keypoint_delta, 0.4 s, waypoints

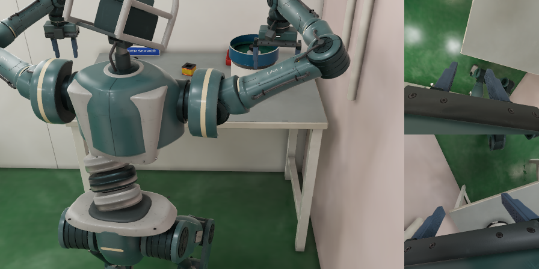R 213 661 1314, 0 100 0, -98 0 18, 110. L -503 730 1568, 0 100 0, 100 0 1, 54. Base. Camera 977, -1 57 82, 100 2 0

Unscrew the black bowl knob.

R500500500 L500500500 B532509397
